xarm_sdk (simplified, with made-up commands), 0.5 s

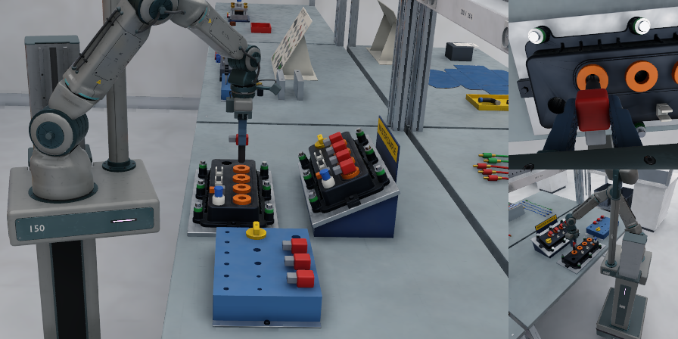R -35 478 156, 0 0 -100, 97 -25 0, 29. Base. Camera 1747 -28 780, -89 27 -36, 28 96 3
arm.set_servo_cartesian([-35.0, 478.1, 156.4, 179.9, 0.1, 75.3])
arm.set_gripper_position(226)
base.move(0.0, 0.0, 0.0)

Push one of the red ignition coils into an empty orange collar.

arm.set_servo_cartesian([-35.8, 477.0, 143.5, 179.9, 0.0, 75.3])
arm.set_gripper_position(134)
